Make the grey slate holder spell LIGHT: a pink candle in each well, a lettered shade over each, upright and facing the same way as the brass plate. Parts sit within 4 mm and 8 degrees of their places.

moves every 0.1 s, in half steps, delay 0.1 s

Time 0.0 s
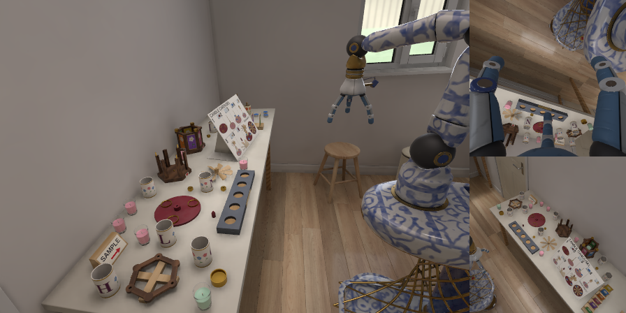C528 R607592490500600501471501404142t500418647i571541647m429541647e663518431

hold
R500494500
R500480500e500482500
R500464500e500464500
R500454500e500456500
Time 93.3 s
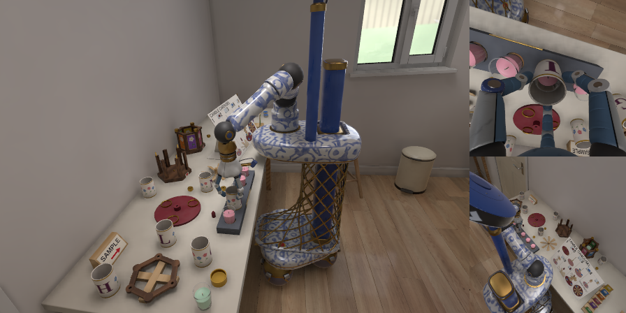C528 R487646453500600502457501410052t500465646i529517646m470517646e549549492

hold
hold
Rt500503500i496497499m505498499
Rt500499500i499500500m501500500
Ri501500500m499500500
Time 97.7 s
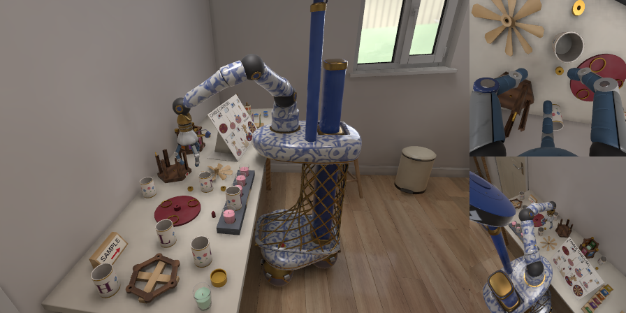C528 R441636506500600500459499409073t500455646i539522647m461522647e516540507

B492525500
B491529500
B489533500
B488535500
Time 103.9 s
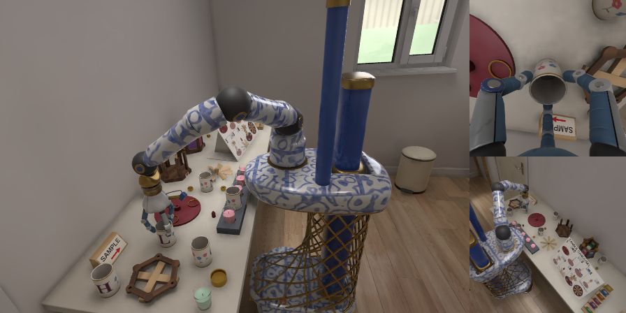C528 R427653419501600500460500409053t500465647i531518647m471517647e497550418

Rt500508498i490494497
R500490500
R500478500
R502462502500498500500
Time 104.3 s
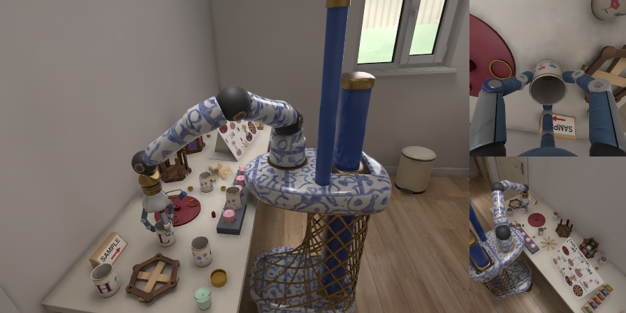C528 R427650419501600500460500409052t500466646i530518646m471517647e498548418

R507448503500494500500
R519434505500486500500
R536426508500474500500e543444513
R553430514502462500500
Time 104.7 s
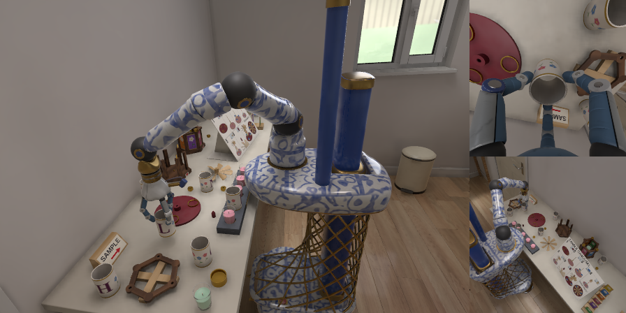C528 R432637420500600499470500405052t500466646i530518646m471517647e504538421

R568440517502452500500
R579454521500442500500
R585468522500438500500
R589476522500436500500e560440545
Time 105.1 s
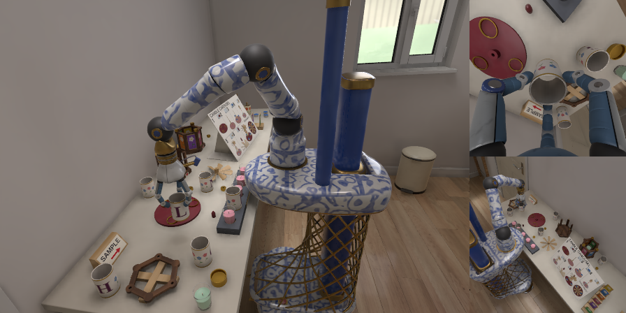C528 R448627424500600500511500401052t500466646i530518646m471517647e518522429

R589480524502436500500i492493497
R589480524502436500500
R585480524502436498500
R581484523502438498500
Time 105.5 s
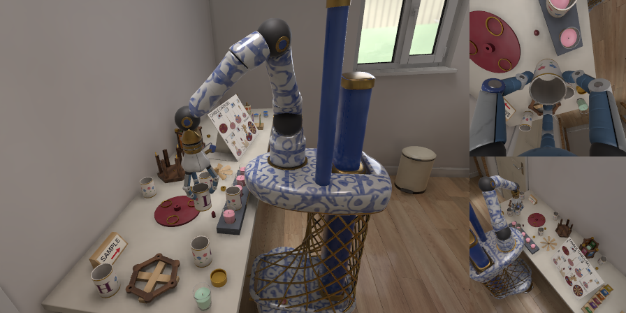C528 R467622429500600500556500417052t500466646i530517646m471517647e530510444

R574490520502446500500
R560502516502456500500
R545514513502468498500
R528524508500480498500e506500499
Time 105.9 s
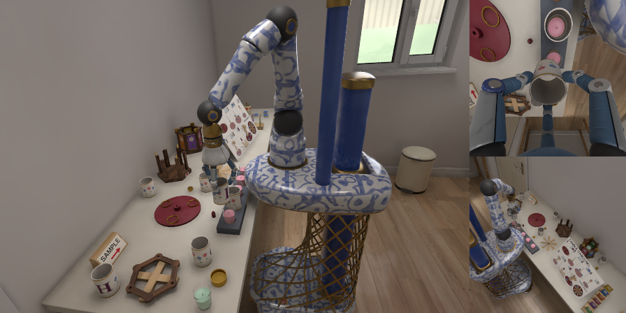C528 R481623433500600501580501441052t500466646i530517646m471517647e536505456

R513526504500490500500
R506522501500496500500
R502514500
R500508502
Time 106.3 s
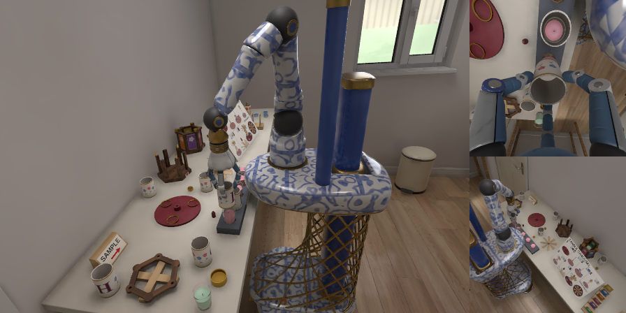C528 R483627433500600501583501445052t500466646i530517646m471517647e535506453

hold
R500500500
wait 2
R502500500
R502502502502500500500
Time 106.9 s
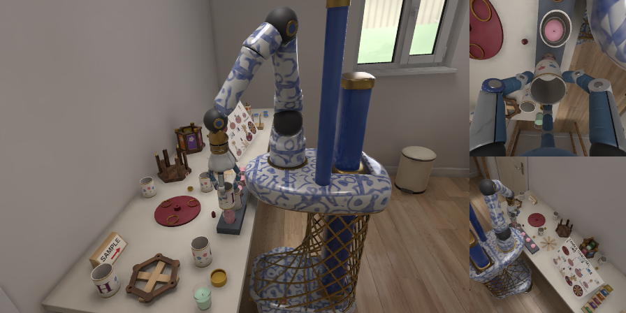C528 R483628433500600501583501445052t500466646i530517646m471517647e535506453

R504508501502502500500
R504514501502502500500
R504518501502502500500
R504520501
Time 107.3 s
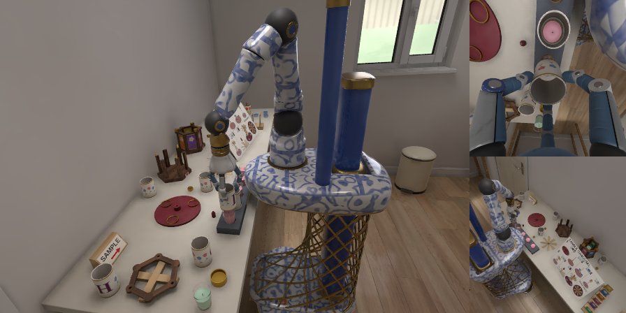C528 R484631434500600503583501444052t500466646i530517646m471517647e534507450

R502524500
R500530500
R500538498
R500542500
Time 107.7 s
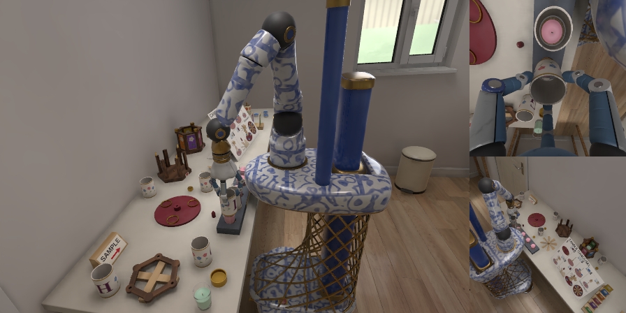C528 R484638434500600503583502444052t500466646i530517646m471517647e531510444

R500538500
R500532500
R500524500498500500500
R502516500
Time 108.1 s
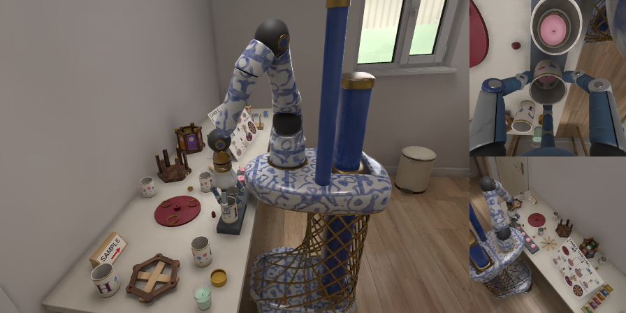C528 R484645434500600503583502444052t500466646i530517646m471517647e526513440

R500508500
R500504500
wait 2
Rt500504499i496497499m504498499
Rt500499500i500500501m500500501
Ri501500500m499500500
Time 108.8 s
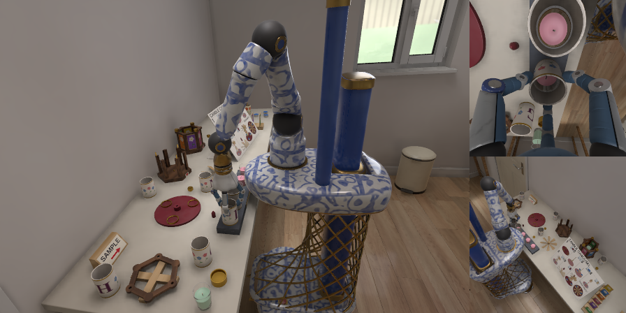C528 R484646434500600502583501444055t500464647i531518647m470517647e525514439

Rt500498500i501501500m498501500
Rt500498500i502501500
Rt500497500i502501500m498502500
Rt500494500i506503500m494504500
Ri505503500
hold
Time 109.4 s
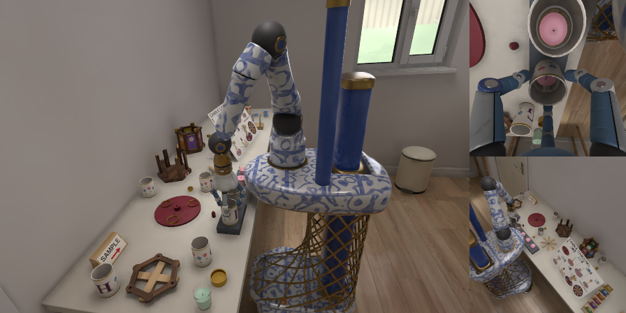C528 R484646434500600502583501444066t500458647i536520647m465521647e525514439

hold
hold
hold
R500488500t500498500i502501500m498501500
R498476502
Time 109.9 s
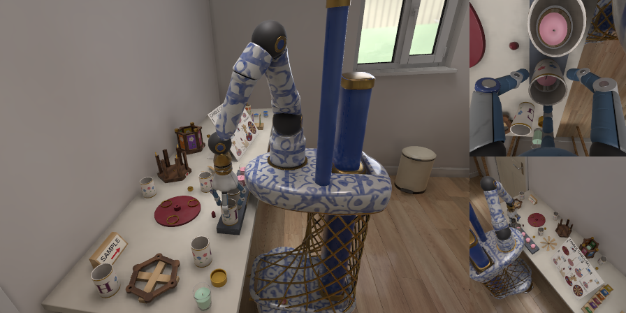C528 R484645434500600502583501444070t500457646i537521647m463522647e526513440

R497462505e527486516
R491454506500502500500
R478456514500504500500
R462466525502506500500
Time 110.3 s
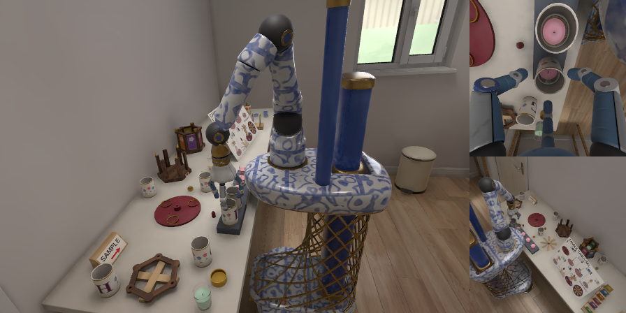C528 R481636435500600502582501442073t500456646i539522647m462522647e530509445

R443482536502510500500
R428494544500512500500
R419500552498514500500
R416500555498514500500e443524487
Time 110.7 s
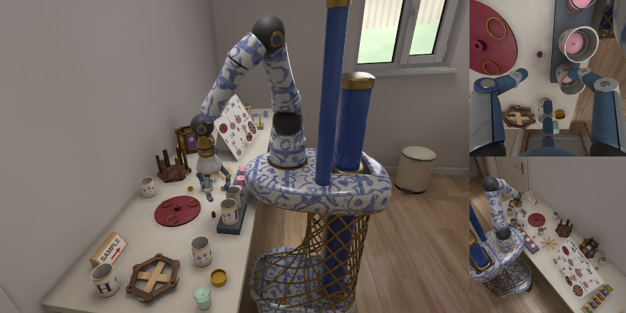C528 R467634445501600502576501435073t500456646i539522647m462522647e522512445

R414502555500514502500
R413502553500514502500
R414502555500516500500
R414502557498516502500e436536503
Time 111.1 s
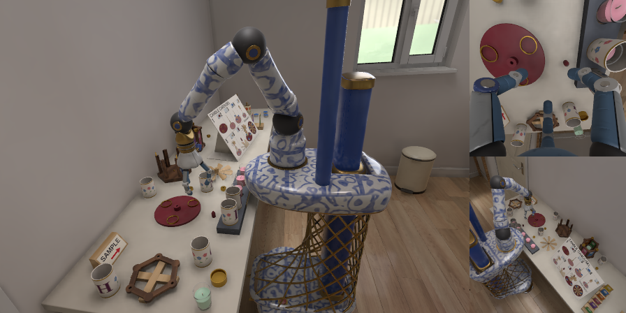C528 R448634457501600502568500427073t500456646i539522647m462522647e507518444

R414502557498514502500
R416500555500514502500
R414502555500514502500
R414502555498514502500e435546521
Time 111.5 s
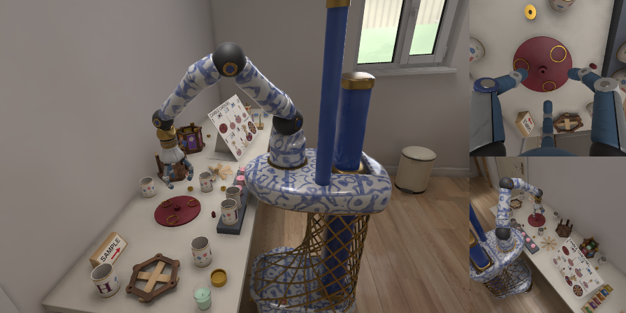C528 R429635470501600501560500420073t500456646i539522647m462522647e493527447

R414502557498516502500e437550525
R414500557500516502500e440552532
R414500557500514502500e440558540
R414502557498514502500e443562546
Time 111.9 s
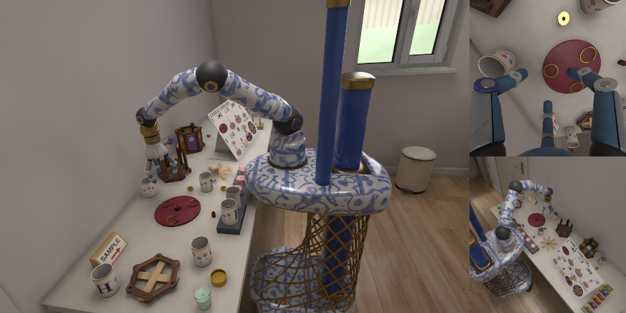C528 R410635482501600501551500414073t500456646i539522647m462522647e479540454

R420504554498514502500
R423504551500514502500
R438510541500510502500
R452520530498508502500
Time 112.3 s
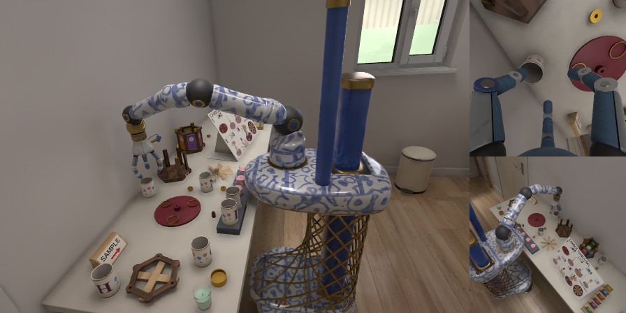C528 R394636493502600500543500410073t500456646i539522647m462522647e468554466

R469526519499506504500
R484526511
R492520503500502502500
R496516503
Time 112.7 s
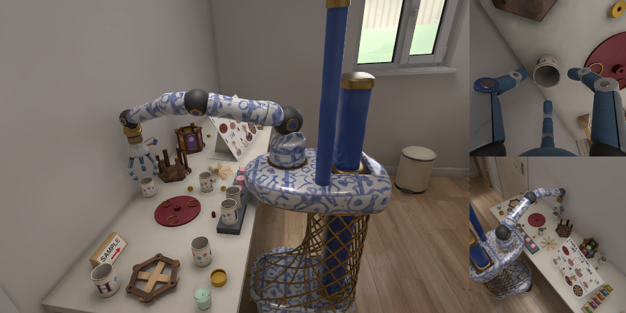C528 R389642496500600500540500408073t500456646i539522647m462522647e465561471

hold
hold
hold
hold
R497510496t500502500i498499500m502499500
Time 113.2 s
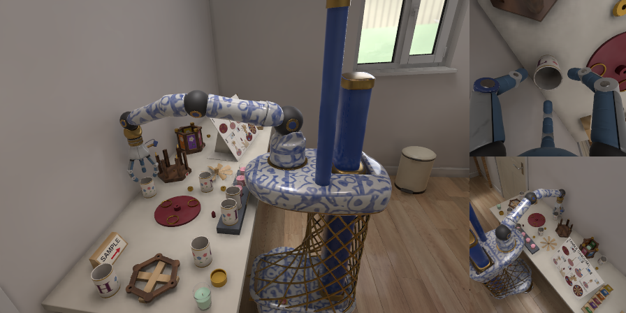C528 R389643496500600500540500408073t500456646i539522647m462522647e464562471

R497522492500498500500t500504499i495498499m505497499
R497534494t500502500i498499500m501499500
R500540498t500503500i496498500m504498500
R500534500t500499501i501500501m499501501
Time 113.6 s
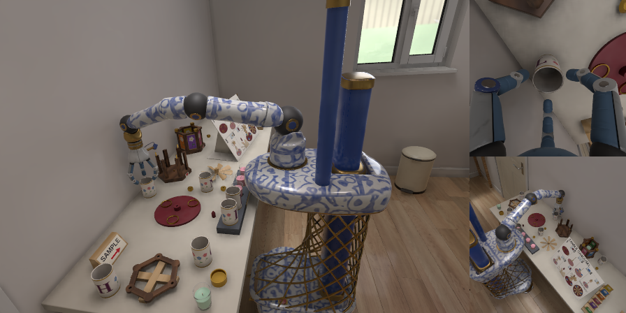C528 R388649495500600500541500409067t500458646i536521646m464521646e463566471

R500526500m499500500
R500514500m498501500
hold
hold
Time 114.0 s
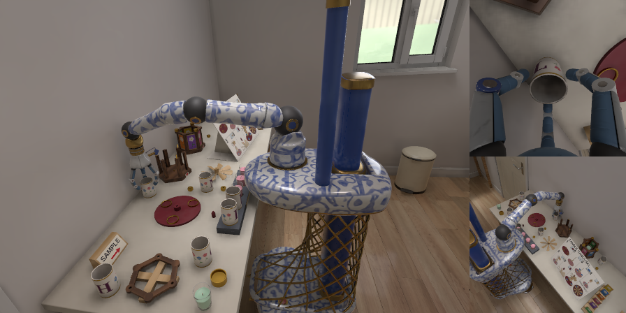C528 R388653495500600500541500409068t500458647i536521647m464521647e463568471

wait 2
Rt500503500i497499500m502499500
Rt500506500i495497500m504497500
hold
Rt500506500i495497500m504497500
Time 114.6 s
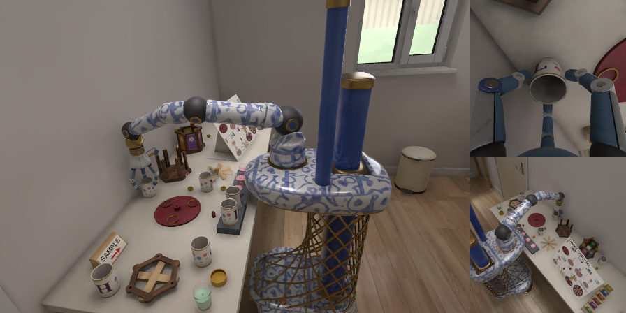C528 R388653495500600500541500409060t500462647i533519647m466519647e463568471

Rt500506500i495497500m505498500
Rt500506500i495497500m505498500
Rt500502500i498499500m501500500
Rt500504499i494497498m505497499
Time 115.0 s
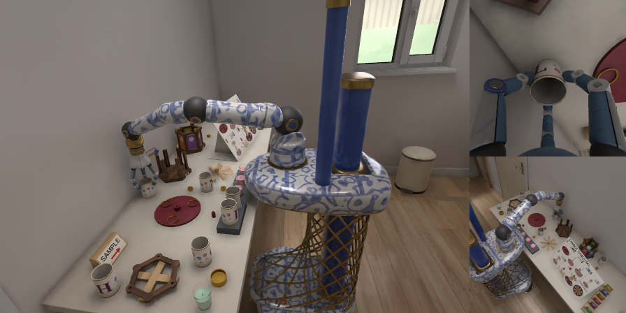C528 R389653495500600500541500409054t500466647i530518648m468519647e463568471

Rt500507497i490494496m509494497
hold
R500498500
R500488500t500507498
R502476500
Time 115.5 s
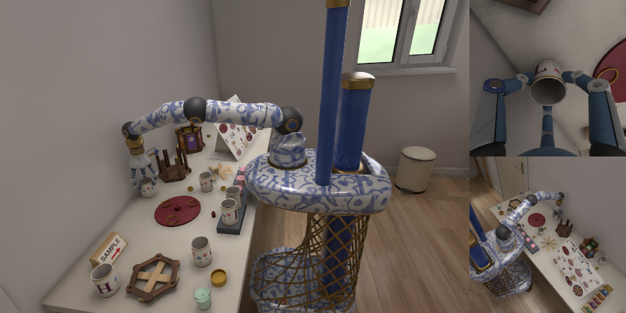C528 R388653495500600500541500409052t500467646i529517646m469517647e463567471

R504460501500502500500e506480489
R509446503500504500500
R523434504500508500500
R540424512500514500500
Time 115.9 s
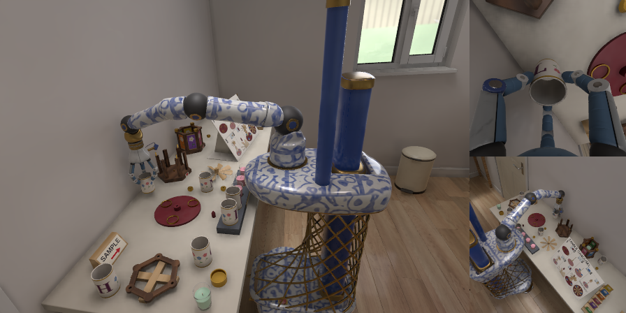C528 R390643495500600500538500408052t500467646i529517646m469517647e466559468

R557426515500522498500
R570432521502530498500
R580442527502534498500e546426474
R586452530500536498500e547436478
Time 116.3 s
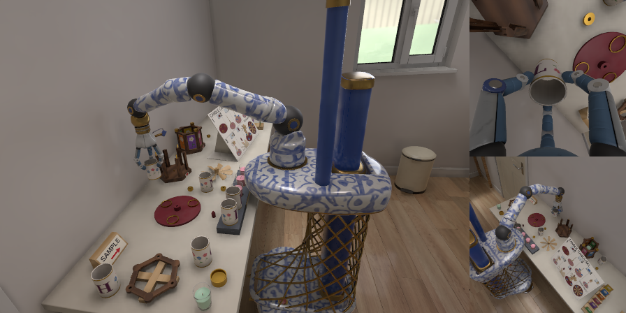C528 R403628500499600500520500402052t500467646i529517646m469517647e475541463

R587456534500538498500
R589458538502538498500
R588464542501538496500
R589468546499540496500e540458499
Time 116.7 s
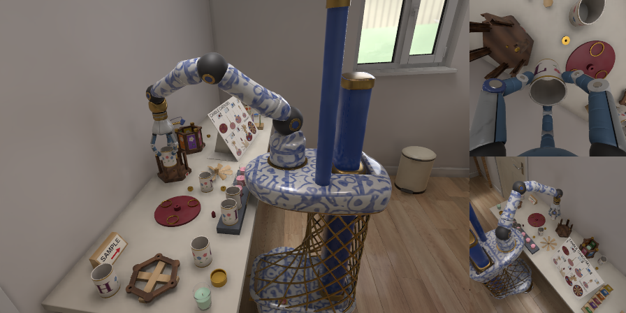C528 R423618507499600500492500400052t500467646i529517646m469517647e486528461

R587478548500540498500e536466500
R585486551502542498500e531472505
R586490557501542496500e526476510
R585492559500542498500e520480513
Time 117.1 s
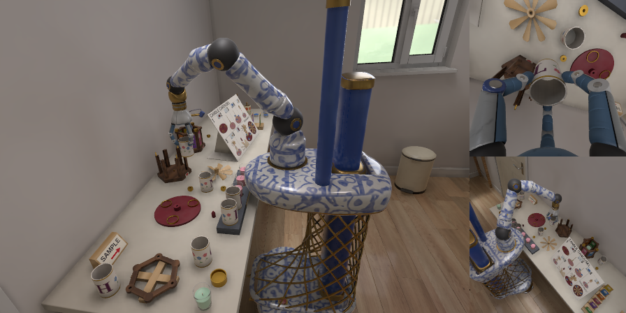C528 R442614518499600500461499408052t500467646i529517646m469517647e494520463

R581494562500542498500
R579494562502542498500
R578494566502542498500
R576494568500542498500e498498525
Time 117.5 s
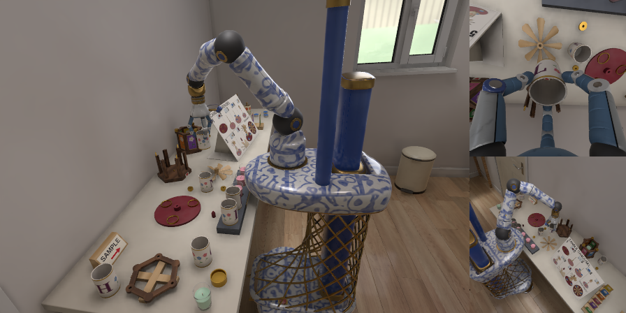C528 R460612531499600500434499425052t500467646i529517646m469517647e498517467

R575494571500542498500e491504530
R573494573502542498500e488506536
R571496575502540498500e485508543
R567498576500540498500e482512550
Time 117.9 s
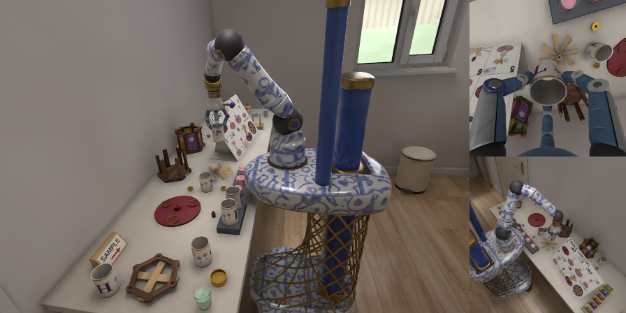C528 R477611547499600500413499450052t500467646i529517646m469517647e496518476

R561504577500540498500e479518558
R557512574500538500500e480522560
R549518565502532500500e481522556
R539518552502524500500e484520547
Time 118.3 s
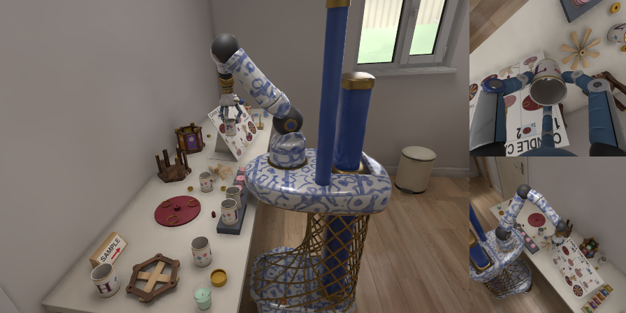C528 R491613563499600499403499477052t500467646i529517646m469517647e491522489

R529516540502518500500
R521512529502514500500
R513508520500510500500
R508506513500506500500
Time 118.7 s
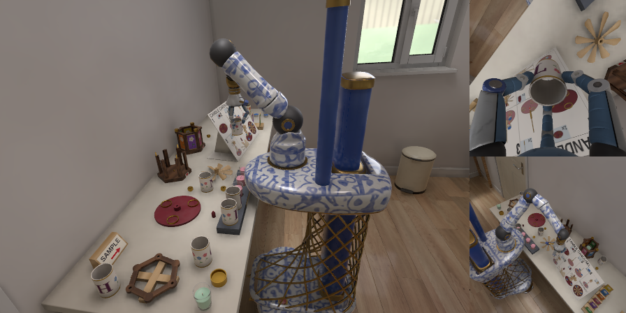C528 R497616571499600500400499490052t500467646i529517646m469517647e490525496

R503502508
R500500502
hold
hold
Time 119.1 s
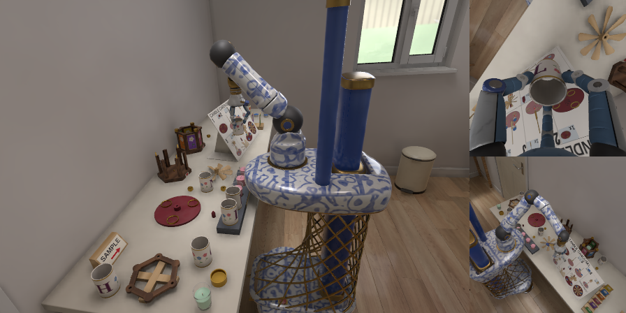C528 R498617573499600500400499492052t500467646i529517646m469517647e489526497

hold
B499504500
B498511500
B496520500
B494527500
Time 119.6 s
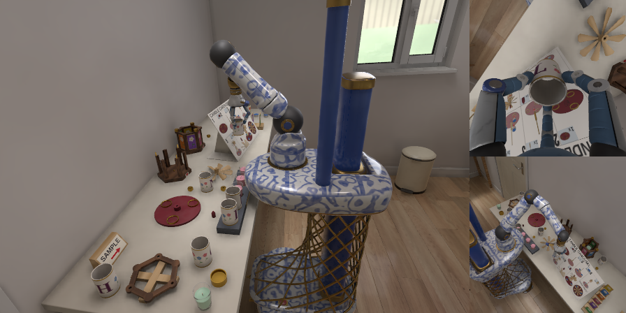C528 R498617570499600500400499492052t500467646i529517646m469517647e490525493

B493534500
Ri492495498m510496497 B492539500
B491543500
R502498500500502500500 B490546500
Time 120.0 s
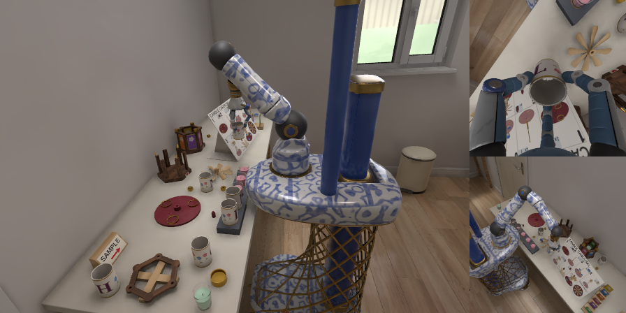C528 R498617554500600500400500492052t500467646i529517647m469518646e490525475

B490547500
R500500500 B490546499
Rm508495497 B490545499
B491542500
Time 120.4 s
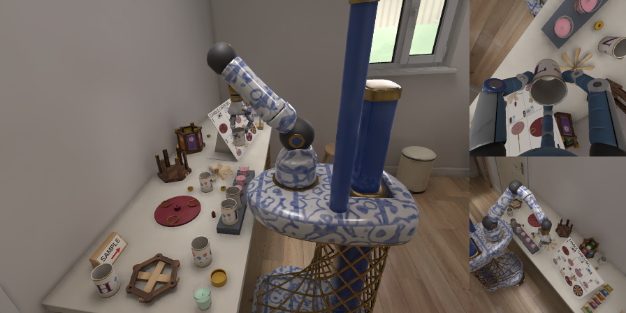C528 R499617533500600500400500493052t500467646i530517647m470518646e491526455

B492538500
B493532500
B495525500
B497517500
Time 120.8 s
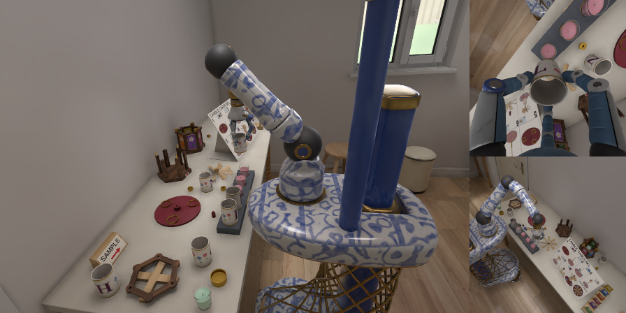C528 R500617516500600500400500493052t500467646i530517647m470518646e491526440

B498510500
hold
hold
hold
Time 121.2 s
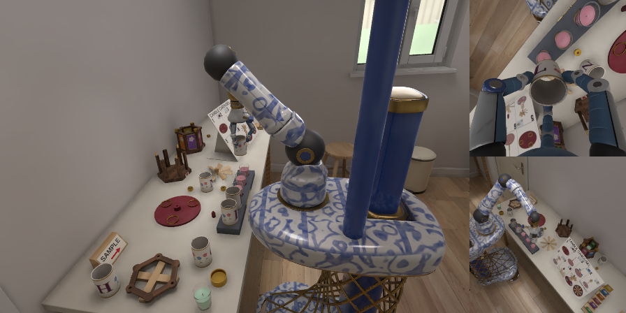C528 R500617513499600500400499493052t500467646i530517647m470518646e491526437

hold
Ri491496497m508494498
hold
hold
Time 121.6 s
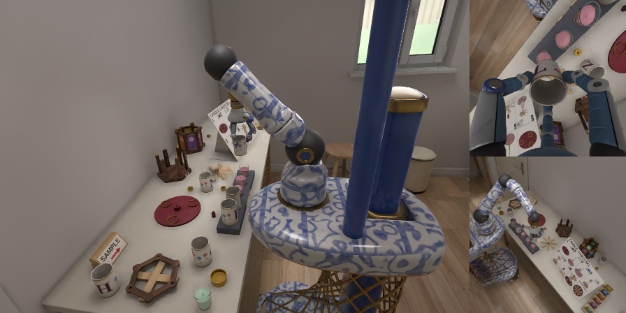C528 R500617513500600500400500493052t500467646i530517647m469517646e491526437

R500508498
R497518496
R497528494
R497534494
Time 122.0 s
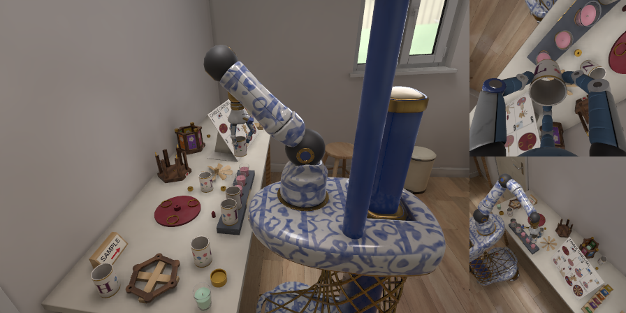C528 R499619512500600500400500493052t500467646i529517646m469517646e490526438

R500534498
R500530500
R500520500
R500512498
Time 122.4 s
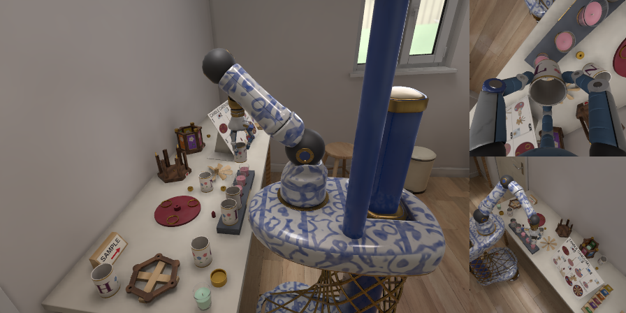C528 R499627512500600500400500493052t500467646i529517646m469517646e489528440

R500506500
hold
R500500500
hold
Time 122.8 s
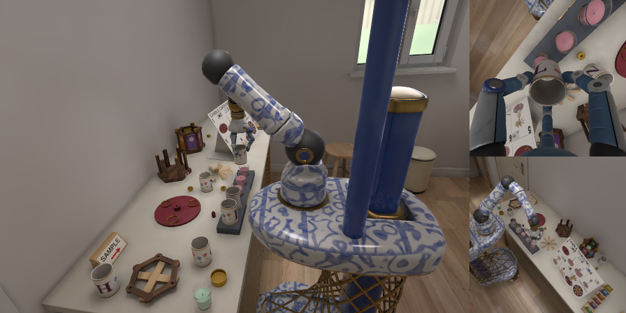C528 R499628512500600500400500493052t500467646i529517646m469517646e489529440

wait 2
R504500501
R506502501i492494498m509496498
R512508502502498500500
R517514503504498499500e497504505
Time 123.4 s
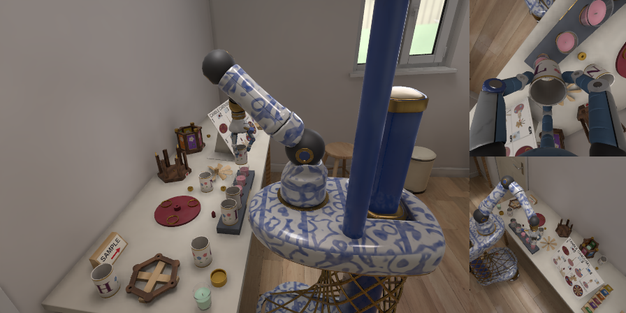C528 R501629512500600500400500492052t500467646i530517647m469518646e489529441

R512516502e495508505
R507518503e497508507
R504524501e496508511
R502530500500500502500e492512512
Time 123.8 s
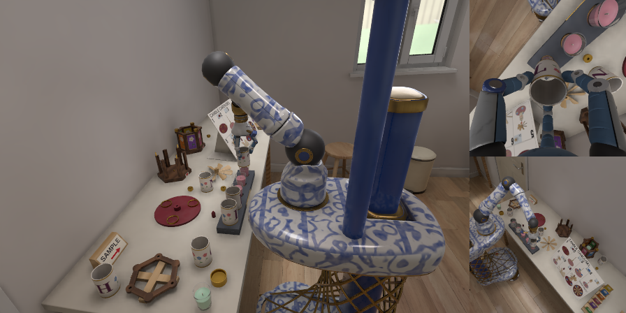C528 R503633513500600501400500492052t500467646i530516647m470518646e488530442

R500538500e490516514
R498542500
R500540500
R500532500
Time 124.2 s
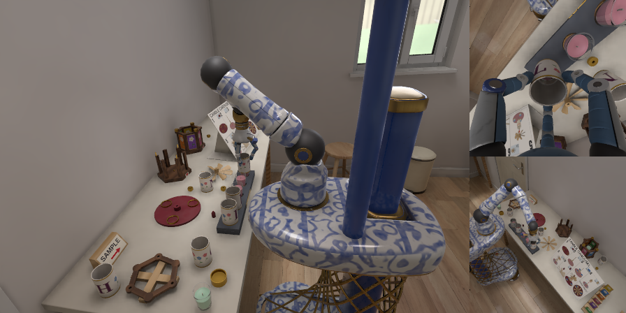C528 R503642513499600501400500492052t500467646i530516647m470518646e486534446

R500522498
R500516500i490496498m508494498
R500510500
hold
